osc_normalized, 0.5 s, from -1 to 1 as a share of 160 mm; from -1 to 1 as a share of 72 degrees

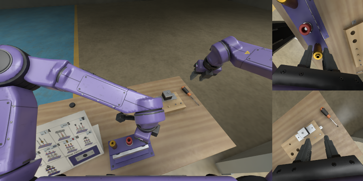R 546 -331 313, 34 -6 -94, -17 -98 0, 38. L 265 -34 248, 0 0 -100, 93 -37 0, 31. Base. Head 0 50. Camera 127 0 702, 64 0 -77, 0 -100 0

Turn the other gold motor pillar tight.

[0.000, 0.000, 0.000, 0.000, 0.000, 0.000, 0.18, 0.000, 0.000, 0.000, 0.000, -0.001, 0.202, 0.34, 0.000, 0.000, 0.000, 0.000, 0.000]
